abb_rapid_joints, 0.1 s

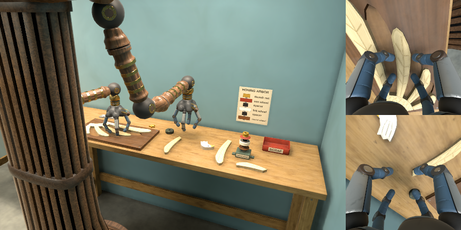R joints 53 13 -41 90 9 -100 -105, 590 -412 954, 0 1 -100, -8 100 1, 82, tips 0 -51 179, 52 0 179, 0 51 179, -51 0 179. L joints -41 -3 10 98 0 -95 63, 458 20 900, 0 0 -100, -85 -53 0, 71, tips 0 46 179, 45 0 179, 0 -45 178, -46 0 178. Torso joints 658. Base. Camera -871 -900 1664, 86 34 -38, 37 -93 0
T_ROB_R: MoveAbsJ [52.9,13.2,-41.4,90.3,9.1,-100.1,-105.0], vmax, fine, tool0;
T_ROB_R: g_MoveTo 82.2;
T_ROB_R: Set_thumb [0.0,-50.9,178.7];
T_ROB_R: Set_index [51.9,0.2,178.9];
T_ROB_R: Set_middle [0.4,50.9,178.7];
T_ROB_R: Set_ring [-51.1,-0.1,178.9];
T_ROB_L: MoveAbsJ [-41.2,-2.8,10.2,98.0,0.3,-95.2,63.2], vmax, fine, tool0;
T_ROB_L: g_MoveTo 71.2;
T_ROB_L: Set_thumb [0.0,45.5,178.6];
T_ROB_L: Set_index [45.3,-0.2,178.7];
T_ROB_L: Set_middle [0.2,-45.3,178.3];
T_ROB_L: Set_ring [-45.7,-0.1,178.3];
Set_torso [657.9];
Set_base [0.0,0.0,0.0];

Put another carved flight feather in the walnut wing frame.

T_ROB_R: MoveAbsJ [53.9,12.9,-39.8,92.2,8.8,-102.1,-101.9], vmax, fine, tool0;
T_ROB_R: g_MoveTo 75.0;
T_ROB_R: Set_thumb [0.0,-47.0,178.7];
T_ROB_R: Set_index [47.6,0.2,178.9];
T_ROB_R: Set_middle [0.4,47.4,178.7];
T_ROB_R: Set_ring [-46.8,-0.1,178.9];
T_ROB_L: MoveAbsJ [-41.4,-2.3,9.7,99.8,0.2,-97.6,62.4], vmax, fine, tool0;
T_ROB_L: g_MoveTo 71.0;
T_ROB_L: Set_thumb [0.0,44.8,178.6];
T_ROB_L: Set_index [45.6,-0.9,178.6];
T_ROB_L: Set_middle [0.2,-45.4,178.3];
T_ROB_L: Set_ring [-45.9,-0.3,178.2];
Set_base [0.0,0.1,0.0];
